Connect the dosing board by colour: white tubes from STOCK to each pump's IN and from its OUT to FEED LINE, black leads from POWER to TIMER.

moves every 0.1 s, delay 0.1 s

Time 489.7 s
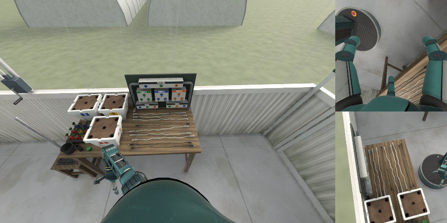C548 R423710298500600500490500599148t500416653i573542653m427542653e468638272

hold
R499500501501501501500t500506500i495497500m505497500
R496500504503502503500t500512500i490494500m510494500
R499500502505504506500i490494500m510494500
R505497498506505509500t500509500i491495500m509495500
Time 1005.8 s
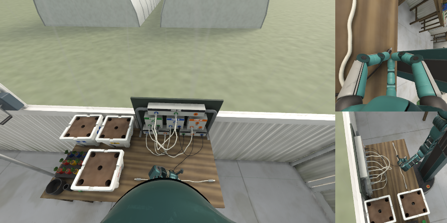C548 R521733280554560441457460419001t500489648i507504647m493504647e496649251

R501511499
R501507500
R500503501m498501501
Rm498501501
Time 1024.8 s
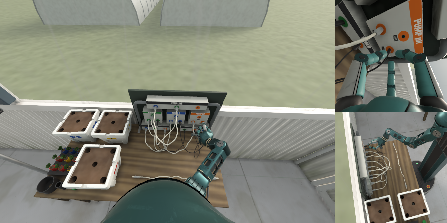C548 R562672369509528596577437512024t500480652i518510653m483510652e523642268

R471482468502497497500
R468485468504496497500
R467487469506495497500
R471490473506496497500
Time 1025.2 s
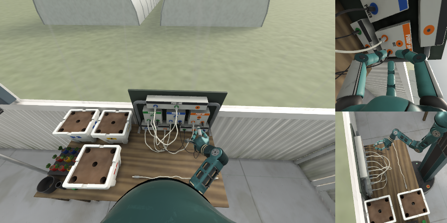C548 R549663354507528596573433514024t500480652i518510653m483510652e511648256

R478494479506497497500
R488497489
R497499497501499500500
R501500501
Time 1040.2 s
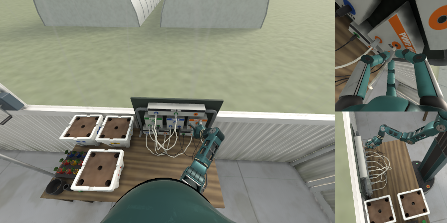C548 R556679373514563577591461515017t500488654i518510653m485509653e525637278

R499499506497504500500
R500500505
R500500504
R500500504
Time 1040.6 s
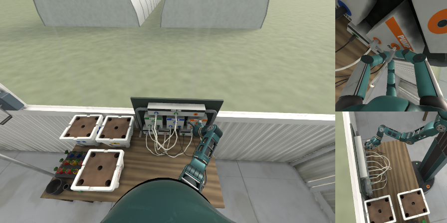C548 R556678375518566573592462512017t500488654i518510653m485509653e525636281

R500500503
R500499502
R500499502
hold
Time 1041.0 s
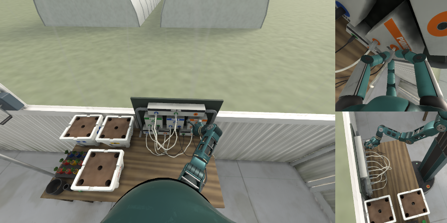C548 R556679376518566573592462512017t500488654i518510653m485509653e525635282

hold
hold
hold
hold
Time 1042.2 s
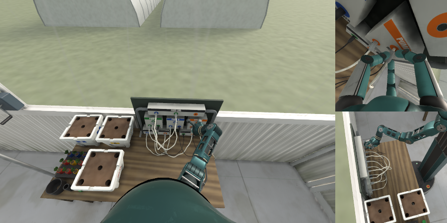C548 R556679377517566573592462512017t500488654i518510653m485509653e525635283

R501498510
R501499511
hold
hold
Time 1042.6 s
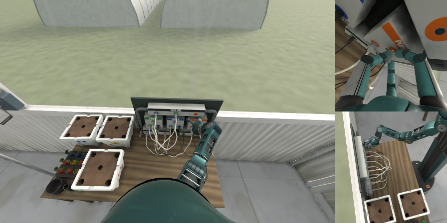C548 R556678379517567572592462513017t500488653i518510653m484509653e526634285

hold
hold
hold
hold
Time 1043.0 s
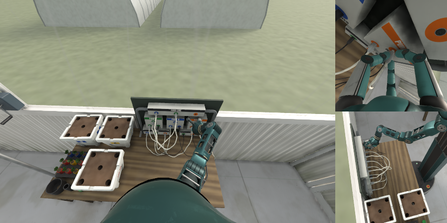C548 R556678379517567572592462513017t500488653i518510653m484509653e526634285

R501499503t500511495m514492493
R501500499502500499500t500504498m506497498
R501503498508498499500t500499500m499500500
R501505498513495499500t500499500i501501500
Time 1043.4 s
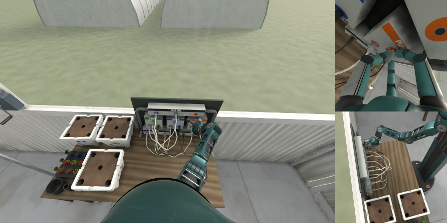C548 R556678378518566573592462512017t500488653i518510653m484509654e525635284

R501504498516494498500t500498500i502501500m499501500
R501505497516494498500t500498500i503502500m499501500
R501506497516494498500t500496499i504502500m497502499
R502506498516494498500t500496499i502501500m497502499
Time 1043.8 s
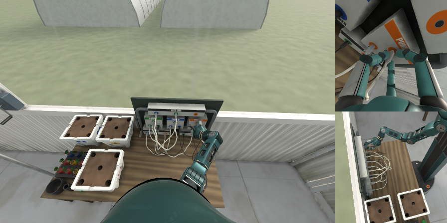C548 R556680378512548587590457511022t500485654i519511653m482510654e525638278

R502506498516494498500i499500500m499501499
R501504498515494498500t500496500i498499500m501499500
R501502498509497498500t500498500i496498500m502499500
R500500499503499499500m502499500
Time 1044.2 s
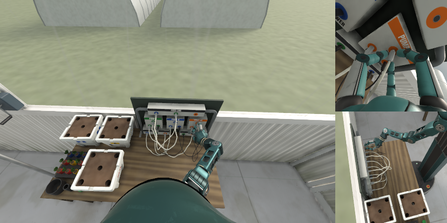C548 R557681377505525597588452508027t500481653i520512653m480511653e528638275

hold
Rm501499500
hold
Rt500505500i496498500m505497500
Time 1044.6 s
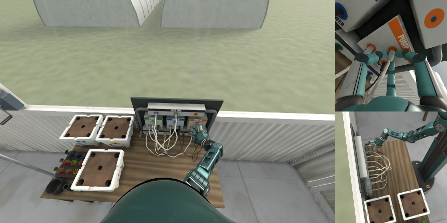C548 R557681377504523597587451508024t500480653i517510653m482510653e528637276

Ri496497500m505497500
Rt500506500i495497500m506497500
Rt500506500i495497500m506497499
Rt500501500i495497500m502499499
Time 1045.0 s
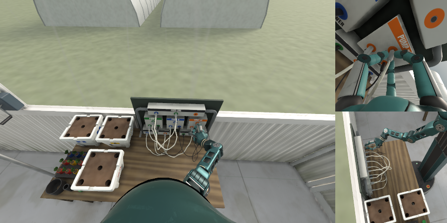C548 R557681377504523597587451508015t500484653i514508653m486508653e528637276

Rt500500499i495497500
Rt500507497i494496497m509495496
Rt500524487i475486481m528484480
Rt500534478i465480466m539477465
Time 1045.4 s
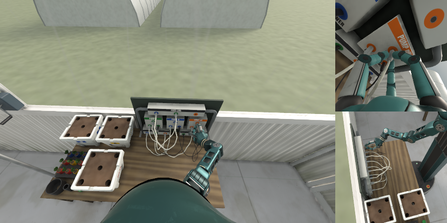C548 R557681377504523597587451508011t500486653i510506653m487507653e528637276

hold
R500500500i467481468
R500499502i467481469m537478466
R500498505m537478466
R500498507t500533477i465480467m539477463
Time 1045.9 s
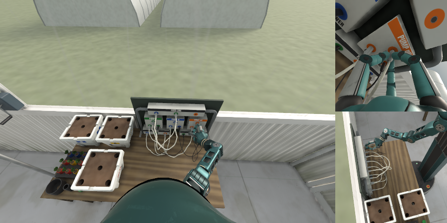C548 R557681377504523597587451508008t500487652i509505651m488507653e528637276

R501498509t500536473i462478461m542475457
R501498511t500539468i460477454m545474450
R501498513t500540467i458476451m546473447
R501498515
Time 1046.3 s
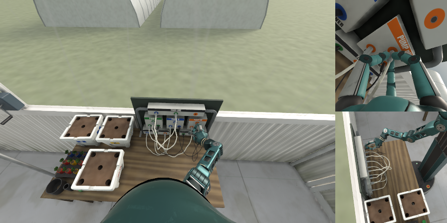C548 R557681378504523597587452508007t500488652i509505651m488507652e529636278

R501498516
R501498518
R501498520
R501498520
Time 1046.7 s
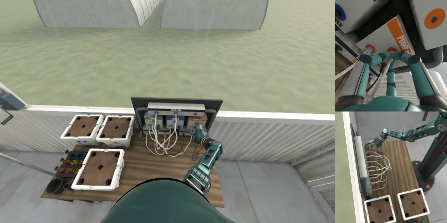C548 R557681381504523597587452508007t500488652i508505651m488507652e530635281

R502498519
hold
hold
hold
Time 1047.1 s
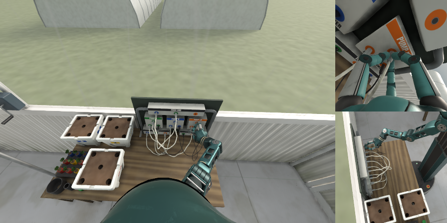C548 R557681382504524597587452508007t500488652i508505651m488507652e530635283

R502498519
hold
hold
hold
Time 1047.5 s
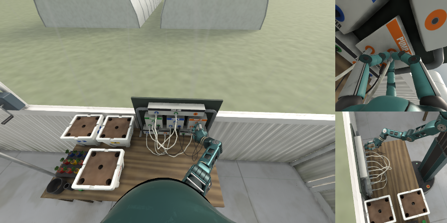C548 R557681382504524597587452508007t500488652i508505651m488507652e530635282

R502498516
R501498512
R501499508
R501499504
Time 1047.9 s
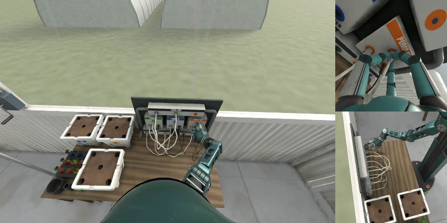C548 R557681381504524597587452508007t500488652i508505651m488507652e530635281

R500499501
R500500498
R500500498
Rt500537472i461478459m542475456
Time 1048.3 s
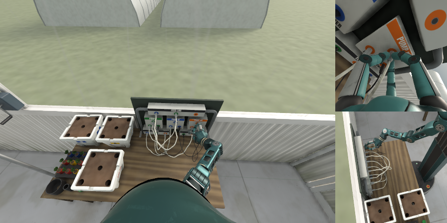C548 R557681378504523597587451508007t500488652i508505651m489507652e528637277

R500500497t500532478i466480467m538478465
Rt500534475i464479463m540477461
R500500498t500538471i461477457m543475454
Rt500540467i458476450m546474448
Rt500533477i465480465m539478464
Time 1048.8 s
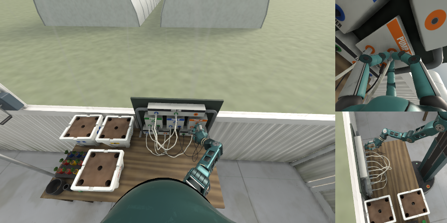C548 R557681378504523597587451508007t500488652i509505651m488507652e529637276

Rt500512494i486492491m516491491
Rt500499500i500500501m500500501
Rt500499500i501500500m499500500
Rt500499499i501501499m499501499
Rt500499499i501501499m499501499
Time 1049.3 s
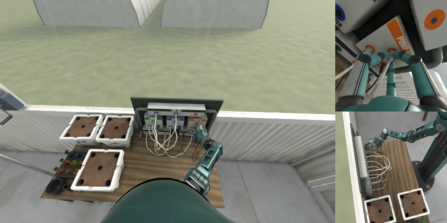C548 R557681378504523597587451508012t500485653i511506652m486508653e528637277

Rt500495499i505503499m496502499
Rt500494500i507504500m495503500
Rt500496500m497502500
Ri503502501
R500499499
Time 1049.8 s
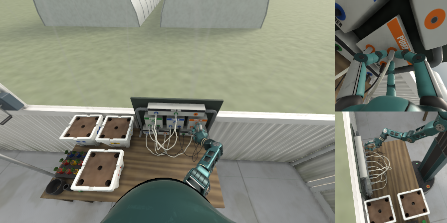C548 R557681378504523597587451508024t500479652i517510651m482510653e528637277

R500497495
R499493490498500500500
R498487485495500501500
R499482481492500501500
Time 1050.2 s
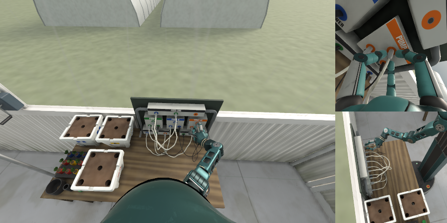C548 R556680375504524597587452508025t500479652i518510652m482510653e527638274

R498481478489501501500
R497484475487501501500
R495493468487503501500
R493503461488505502500
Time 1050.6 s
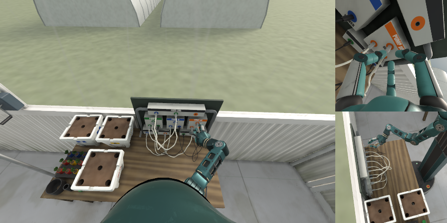C548 R556672366505540592588455515025t500479652i518510652m482510653e523642268

R490510457490508502500
R489515458491510501500
R488518458491511501500
R487518459491512502500
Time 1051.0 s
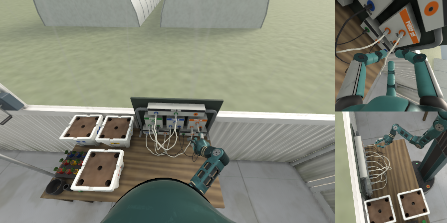C548 R552677347514554583591459512025t500479652i518510652m482510653e513647257

R487519460491513502500
R488520462491512502500
R490518466492511503500
R492515471493510503500
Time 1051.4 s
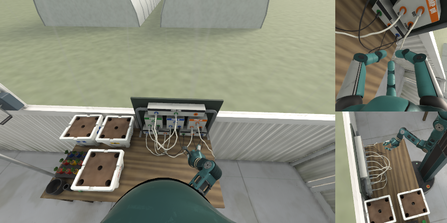C548 R547685329526566571593463500025t500479652i518510652m482510653e500649244

R494511479495507502500
R496507487497504501500
R498504495
R500502499499501500500
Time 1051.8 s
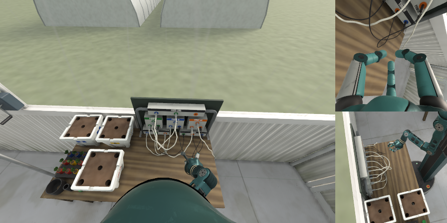C548 R544691319532572562594465492025t500479652i518510652m482510653e493649238

hold
hold
hold
R505493501502499500500t500494500i506503500m495503500
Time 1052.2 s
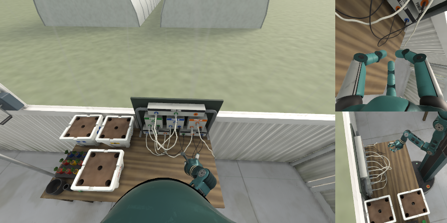C548 R544691318532572561593465492025t500479652i518510652m482510653e493649238

R512486502505499499500t500490500i509505500m491505500
R520479503507498499500
R526474504509497498500
R528471504510497498500
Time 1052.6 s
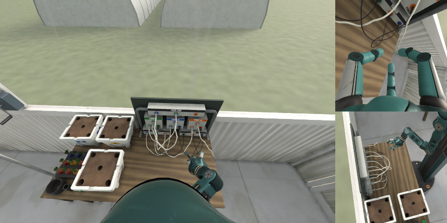C548 R551684320531567568593465491042t500470652i525515652m475515653e495649241

R528472504509498499500i501501500
R523476504508498499500
R517481503506499499500
R509490501503500499500
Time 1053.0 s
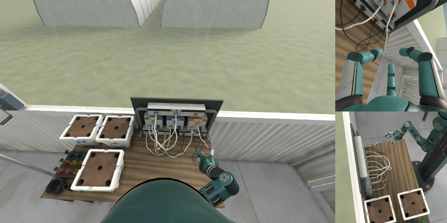C548 R561672322530556577593464490045t500469652i527515652m473515653e503649245

R503497500
hold
hold
hold
